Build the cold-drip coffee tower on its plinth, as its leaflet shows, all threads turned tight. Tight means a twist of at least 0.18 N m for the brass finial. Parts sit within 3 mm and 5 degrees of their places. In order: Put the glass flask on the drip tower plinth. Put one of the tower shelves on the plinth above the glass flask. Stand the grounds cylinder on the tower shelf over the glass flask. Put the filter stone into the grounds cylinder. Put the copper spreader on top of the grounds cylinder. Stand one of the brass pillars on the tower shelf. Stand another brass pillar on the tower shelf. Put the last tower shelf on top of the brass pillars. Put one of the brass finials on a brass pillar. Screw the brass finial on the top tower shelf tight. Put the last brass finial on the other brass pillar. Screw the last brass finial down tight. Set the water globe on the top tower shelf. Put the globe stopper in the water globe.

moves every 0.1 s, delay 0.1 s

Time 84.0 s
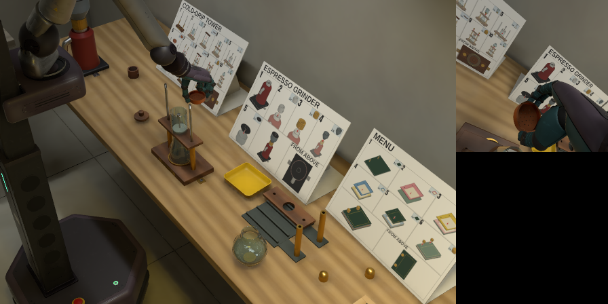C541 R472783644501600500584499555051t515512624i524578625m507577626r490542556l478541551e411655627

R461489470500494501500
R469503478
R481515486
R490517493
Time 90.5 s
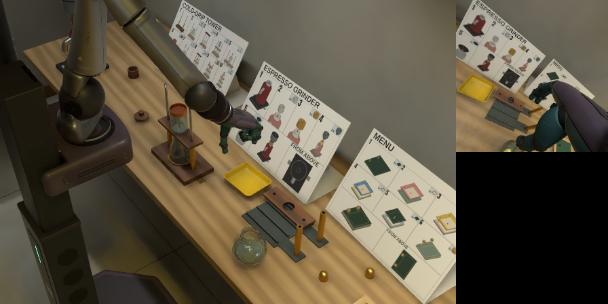C541 R508760554502600498585499553070t515504624i524589626m507590626r490540566l478539559e429641556

B495439500
B495444500
B496449500
B496456500
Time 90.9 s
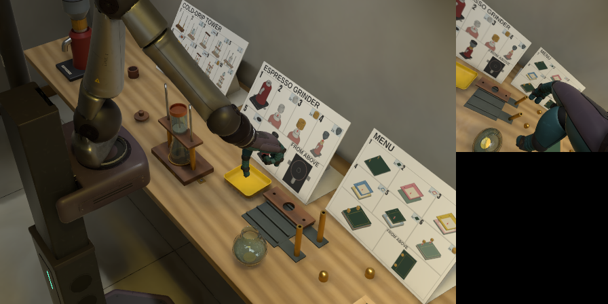C541 R521760533502600498585499553070t515504624i524589626m507590626r490540566l478539559e443641534

B497463500
B498471500
B498479500
B499487500
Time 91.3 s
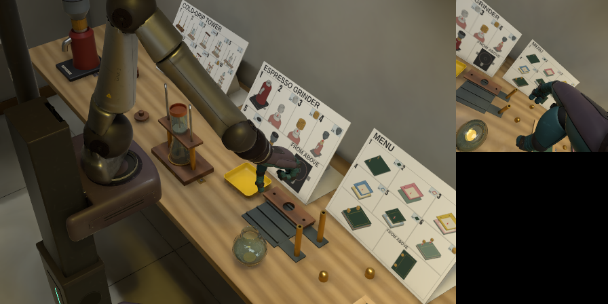C541 R529760520502600498585499553070t515504624i524589626m507590626r490540566l478539559e451641520

hold
hold
hold
hold
